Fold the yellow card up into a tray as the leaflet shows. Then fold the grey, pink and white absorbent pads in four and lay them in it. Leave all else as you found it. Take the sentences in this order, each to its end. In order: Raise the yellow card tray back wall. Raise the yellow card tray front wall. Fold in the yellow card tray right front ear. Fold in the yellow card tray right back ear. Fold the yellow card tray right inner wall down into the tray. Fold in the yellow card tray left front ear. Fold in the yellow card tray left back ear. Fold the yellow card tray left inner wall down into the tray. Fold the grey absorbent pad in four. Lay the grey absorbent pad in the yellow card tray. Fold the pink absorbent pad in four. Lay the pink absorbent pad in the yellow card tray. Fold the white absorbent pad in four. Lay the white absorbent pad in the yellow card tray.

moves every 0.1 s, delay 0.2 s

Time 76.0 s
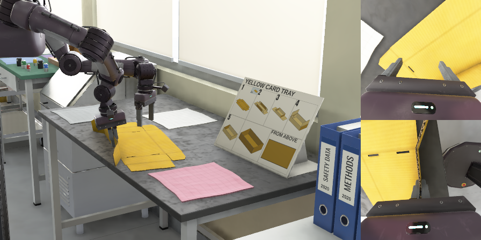C516 R439678762515599505406516469002e433570694 L466669813500600500458500409098e387609827

R497501499502500493500 L504496502500515500500e506496502
R498501499503500491500 L504496502500515500500e506496502
R498503499503500489500 L504496502500514500500e506496502
R499504499504500488500 L505497502501514500504e506496503
R500505499504500488500 L505498502500515500500
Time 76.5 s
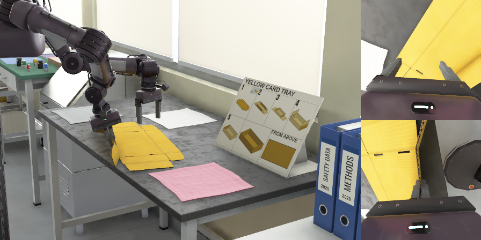C516 R438677762527596509409529470002e432570691 L469667814500600500433500425102e390608827

R501506499504500489500 L505498503500515500500
R499503499503500489500 L505496502500514499500e505496502
R498501499503500488500 L503497501500513500503e502498501
R497501500504500488500e503500508 L502497501500512500500
R497501500504500488500e503502512 L502497502500512499500
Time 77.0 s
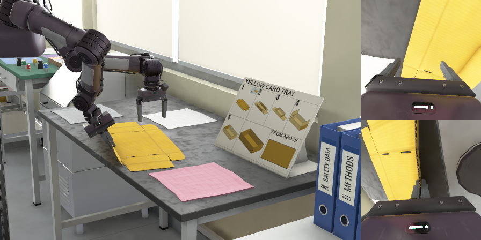C516 R437679761547587516417549473002e431571689 L473666815500600500415500447109e393606828

R497501499503500488500e506501520 L502498502500511499500
R498501500503500490500e501508514 L502498502500509500500
R498501502503499492500e490521498 L501499501500507500500
R498500499502500493500e485526491 L501498500500505500500
R499500497e489517493
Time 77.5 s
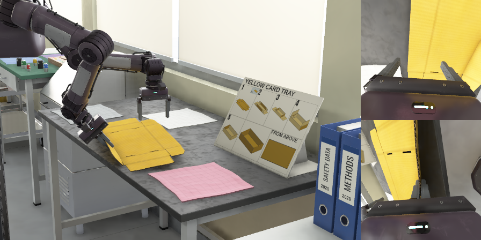C516 R436679761563575521429566477002e433572696 L475665816500600500406500465109e395604829

Re496506497
R500500501500500499500
hold
hold
R499499500
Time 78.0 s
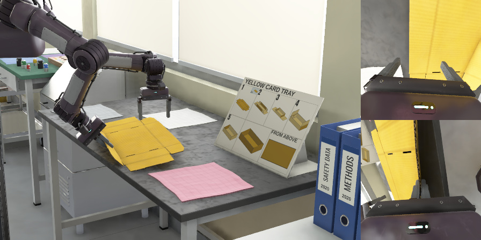C516 R436679761567571522432570478002e429579694 L475665815500600500405500468109e396603830

hold
R498499499 L498498499
L497498499
hold
hold
hold
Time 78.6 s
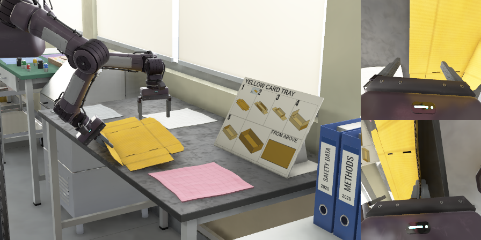C516 R436679761567571522432570478002e429579695 L475665815500600500405500468109e396603829

L498504500
L498509500
L497513500
L497514500
L496514499500501500500
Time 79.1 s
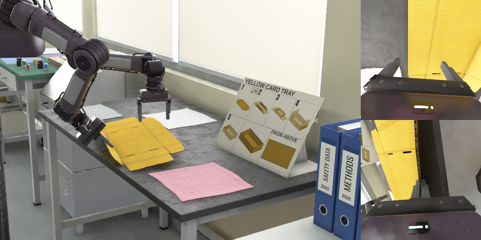C516 R436679761567571522432570478002e429579695 L474668815500600500405500468109e396603830

L496513499
L496512500
L496510499
L496508499
L496505499
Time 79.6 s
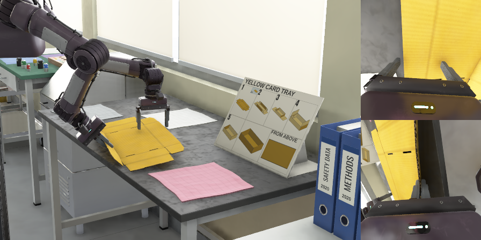C516 R436679761567571522432570478002e429579695 L473676815500600500405500469109e394604834

L496502499
L495500499
L495500499
L495500499
L496500499
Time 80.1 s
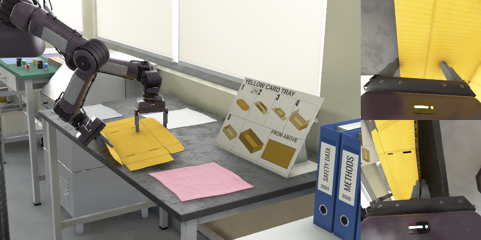C516 R436679761567571522432570478002e429579695 L471678814500600500405500469109e393605834

L496500499
L497501499500500499500
L497502499500501498500
L497503499501501497500
L498504499501500496500
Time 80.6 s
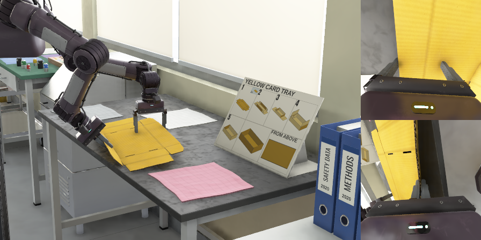C516 R435679760566572522432570477002e429579694 L470679814501600501405501469109e391606835

L497505499501500495500
L497505499501500495500
L496504498501501496500
L496503498501501496500
L495501498
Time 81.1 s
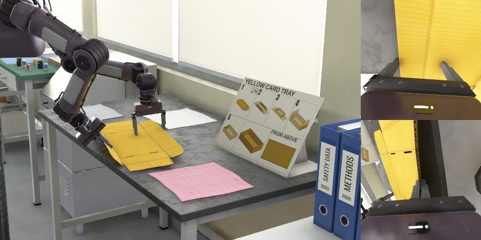C516 R435679760566572522432570477002e429579694 L470680814507600503405508469110e388608838

L495499498
L495497497500501500500
L494495497499501501500
L493494496499501502500
L492493496
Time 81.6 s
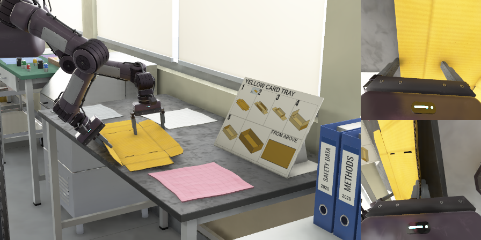C516 R435679760566572523432569477002e429579694 L469679814508600503406509468110e386609838

L491494495499501502500
L491495495
L493498495499502502500
hold
hold
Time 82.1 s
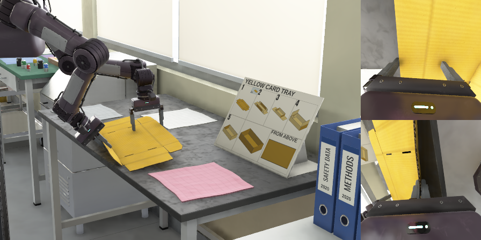C516 R434679760565572523432569477002e429579694 L468675814507600503406507467110e386609836

L498502496
L502502497
L505501499
L505499501
R502499502500501500500e495504492 L503495503499501502500
R501499501499501503500e490505481 L501491505
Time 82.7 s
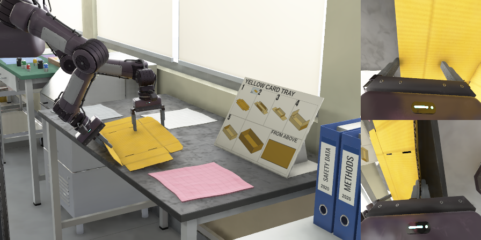C516 R435679760566572522432570477002e429579694 L470676814506600502405506468109e388608836

R500499500498501505500e485506472 L499486506499500502500
R500498501498500507500 L498481507499500503500
R501498501498499510500 L497481508499500503500e503499484
R502498500497500510500 L495484507e498502483
R501498499498500506500 L495490504500500501500e497503489
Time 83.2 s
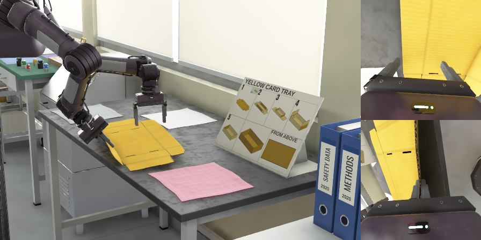C516 R436679761561577520427564476002e424581684 L471670817502600500405502469109e391607832

Le497502495
R499499501500500501500 L498499502
R499500502499500504500 L495496505e493504495
R500499501498500509500 L490491509500500500493
R500498500497500511500 L484489512
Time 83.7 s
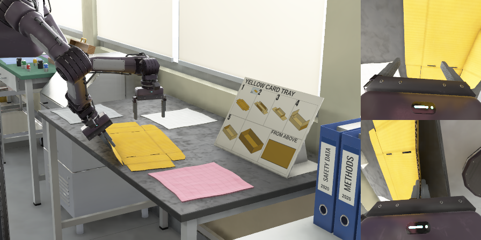C516 R437678761552584517421555474002e418583677 L469666819500600500405500469109e388608826

R499499499497500509500 L482489514e485507488
R498499500498500506500 L487494510e485507495
L495498504e490505502
Le493504505
hold
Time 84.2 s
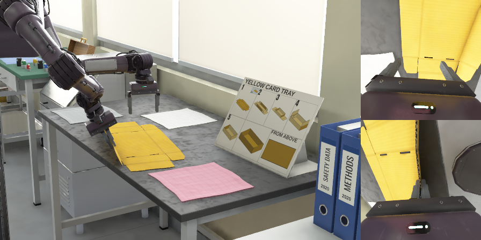C516 R437678761538591513413541471002e413588675 L463661824500600499405500469102e380613819

Le494503506
hold
Le494502506
L499499501500500500492
R498500500499500502500 L490496507e490504503
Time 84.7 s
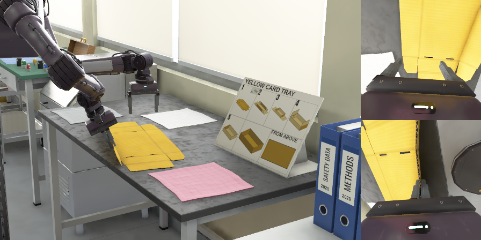C516 R437678761538592513413540471002e413588675 L463661825500600500405500469102e376614821

R497500499498500505500 L480492515500500499483e482506500
R494499497498500507500 L473491520
R492499497498499508500 L470490521500500500482
R491499496497499508500 L469491522
R491499495497499508500 L469492523501500500490
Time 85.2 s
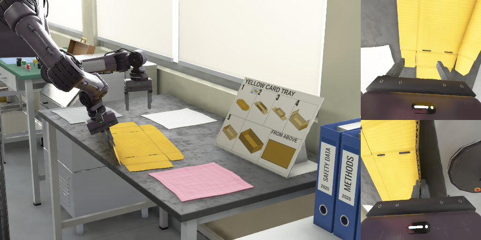C516 R436678760532594511411534470002e412590676 L456659830500600500405500469085e367617821

R491499494498499507500 L469493522
R489499494498499507500 L468493522500500501490
R489499494498499507500 L469493522
R489499494498499506500 L470494520500500501492e484501495
R490499494498499506500 L472495518e481501500
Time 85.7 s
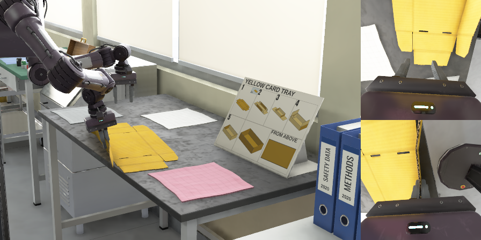C516 R432678757518598507408519467002e412591678 L438654843500600500405500469054e356618815

R491499495498499505500 L475496517500500500494e483500501
R492499496499499504500 L478497515e486500500
R493500496499499503500 L481498512e488500501
R496500497 L488498507
R498499499500500501500 L495499503
